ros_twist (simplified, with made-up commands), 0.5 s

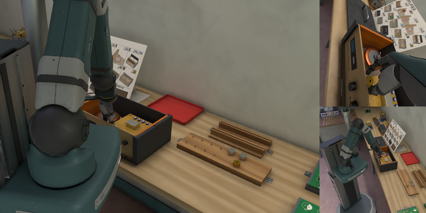R 21 457 87, 16 -6 -98, -28 95 -10, 11, tips 2 27 125, 28 63 125, 7 44 67. Base. Camera 334 -535 722, -11 87 -48, 99 16 5

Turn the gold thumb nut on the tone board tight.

twist: {linear: {x: 0.000, y: 0.000, z: 0.000}, angular: {x: 0.00, y: 0.00, z: 0.00}}
gripper: {position: 0.000}
thumb: {thumb_x: 0.034, thumb_y: 0.026, thumb_z: -0.002}
index: {index_x: -0.018, index_y: -0.028, index_z: -0.009}
middle: {middle_x: 0.000, middle_y: 0.000, middle_z: 0.003}
cmd_vel: {linear: {x: 0.000, y: 0.000}, angular: {z: 0.000}}
